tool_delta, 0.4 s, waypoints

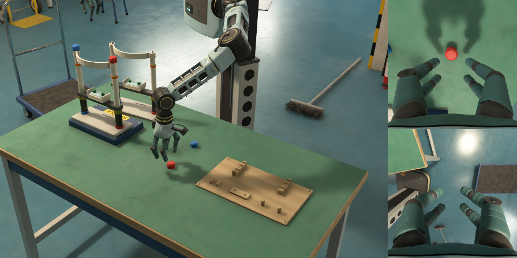R -502 737 2296, 0 100 0, -71 0 71, 29, tips 18 -23 131, 19 23 131, -19 23 131, -19 -22 131. L -102 986 1437, 0 100 -1, -47 -1 -88, 45, tips 19 31 131, 19 -31 131, -19 -30 131, -19 31 131. Base. Camera 1787, 0 52 85, 100 0 0

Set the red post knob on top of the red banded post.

R500500500500500500501i500500500m500500500r500500500 L501498524500500500486t500492498i500511498m500511498r500488498
